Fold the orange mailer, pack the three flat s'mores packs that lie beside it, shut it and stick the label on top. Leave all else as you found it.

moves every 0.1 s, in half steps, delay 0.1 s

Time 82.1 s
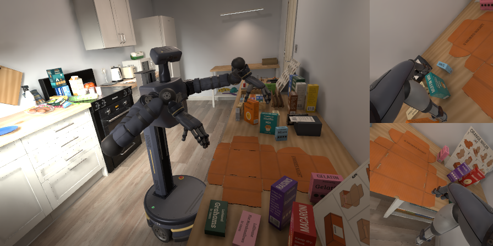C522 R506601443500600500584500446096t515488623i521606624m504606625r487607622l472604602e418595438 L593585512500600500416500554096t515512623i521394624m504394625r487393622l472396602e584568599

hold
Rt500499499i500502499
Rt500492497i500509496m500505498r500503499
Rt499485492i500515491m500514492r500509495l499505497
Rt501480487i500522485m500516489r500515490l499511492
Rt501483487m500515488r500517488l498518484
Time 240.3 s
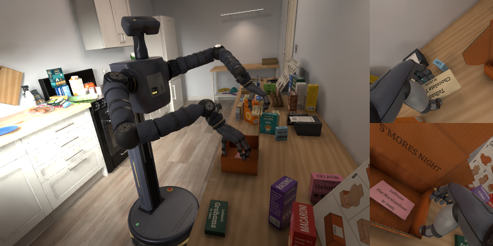C522 R544611425500600499591500458068t515506625i521589626m504589626r487589622l473589609e447572408 L592596506495600495408497539048t515485624i521422625m504422625r487422622l473425609e558523597

R469508433500496500500i500501500 L421524428507476514500e513494405
R469508433500494500500t500498500i500502500m500502500r500502500l500504499 L423524423502474510500e508502400
R468508435500494500500 L429522419499476506500t501491500e502508395
R468510435500494500500t500498500m500502500r500502500l499505498 L435522415497482501500e496512395
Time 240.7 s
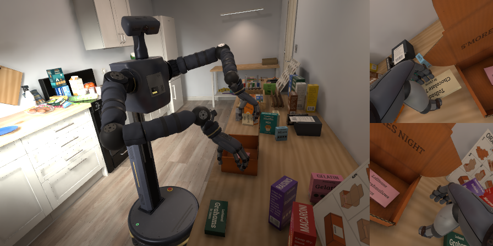C522 R538613411500600499592500462071t515504625i521590626m504590625r487591622l473589609e437569404 L575601490486599497404487523048t515485624i521422625m504422625r487422622l473425609e561522576

R470510436499494502500i500501500 L443516408495494496500e489514398
R471510434499494502500t500498500i500502500m500502500l499503499 L449514404493502490500e483514402
R469508433500494500500 L453512401492504488500e477516406
R468508435500494500500t500498500i500502500m500502500r500502500l500504498 L453510401490504489500e472520408
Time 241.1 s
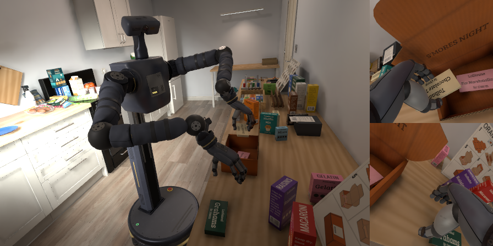C522 R531615397499600499594501466075t515502625i521592626m504592625r487592622l473592608e429567402 L563605470490599493402492519048t516485625i521422625m504422625r487422622l473425609e559525554

R468508435500494500500 L453510401487504490500e468522412
R469508433500494500500t500498500i500501500m500502500l500502499 L461508416489502491500e468520426
R468510435498494499500i500501500m500501500 L473506444493502492500e475514449
R470510436498494499500t500498500i500502500m500502500r500502500l499505498 L486502469t499491499r501502500
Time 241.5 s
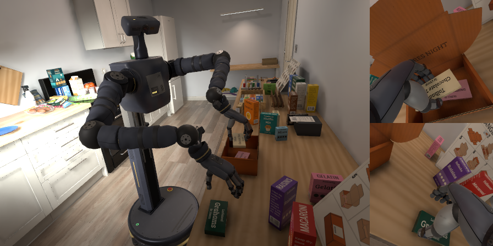C522 R524617382499600499596501470079t515500625i521593626m504594625r487594622l473592608e423564400 L554607450498599486402501521048t516485625i521422625m504422625r487422622l473425609e552529536

R470508436500494500500m500501500 L496500489496500498500
R475506449500496500500
R488504474
hold
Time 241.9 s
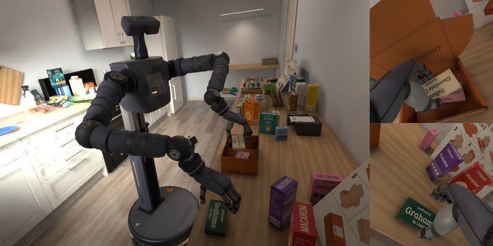C522 R519619370499600499597500474082t515498625i521595626m504595625r487596622l473595607e420563400 L553607447499599484402503522048t516485625i521422625m504422625r488423622l473425609e551530532

hold
hold
hold
R501520503 L506532496500498500500
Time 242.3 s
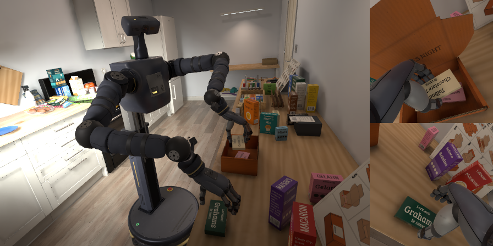C522 R519619370499600499597500474082t515498625i521595626m504595625r487596622l473595607e420564400 L553607447499599484402503522048t516485625i521422625m504422625r488423622l473425609e551530532

R500540504500498500500i500501500r500499500l500501500 L513566495500496500500
R501550503t500504500i500499500m500499500 L511582496
R500546500t500502500i500498500m500497500r500497500l500499501 L508574497
R499538502t500502500i500499500m500499500 L501556498
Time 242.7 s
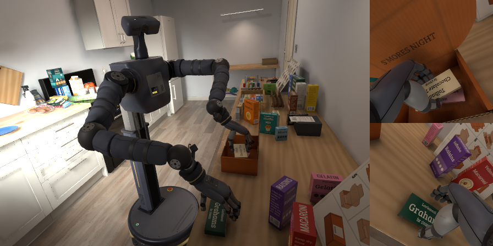C522 R519626371499600499597500475082t515499625i521596626m504595625r487595622l473596607e421566401 L555618446499599484402502520048t516485625i521422625m504422625r488423622l473425609e550538530

R497530503t500506501i500497501m500497500 L499534502
R499516502t500499500i500501500m500499500 L499516502
Rt500504500i500498500m500499500
Rt500506500i500497500m500498500
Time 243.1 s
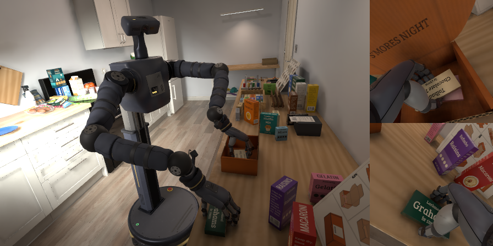C522 R519631371500600499597500475076t515503625i521594626m504593625r487593622l473592608e422569402 L555626446500599484402503520048t516485625i521422625m505422625r488423622l473425609e549544529

Rr500496500l500498501 Lt499494499m500503499
Rt500507500i500497500m500497500r500495500 Lt500498500i500501500m500501500r500501500
Rt500507500i500497500r500495500l500497501 Lt500501500i500499500m500499500r500499500l500499500
Ri500497500m500497500 Lt500502500i500497500m500497500r500497500l500497500
Rt501507500i500496500m500497500r500497500l500497500 Lt500503500i500496500m500496500r500496500l500496500
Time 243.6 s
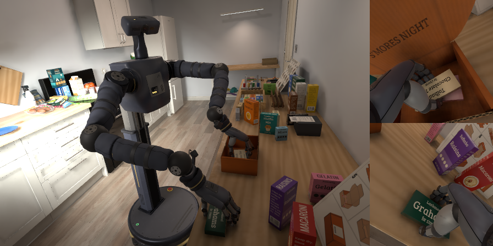C522 R519631371500600499597500475072t515505625i521591626m504591625r487589622l473591609e422569402 L555626446500599484402503520049t516486625i521422625m505422625r488423622l473425609e549544529

Ri500496500m500497500 Lt500504500i500495500m500495501r500495500l500495500
Rt501507500i500495500m500497500r500497500l499498500 Lt500504500m500493501r500492500l500494500
Rt500507500i500495500m500496500r500497500l499498500 Lt499503500m499493501r499492500
Rt500507500i500495500r500497500 L502498501t499501500m499492501r499494499l500496500
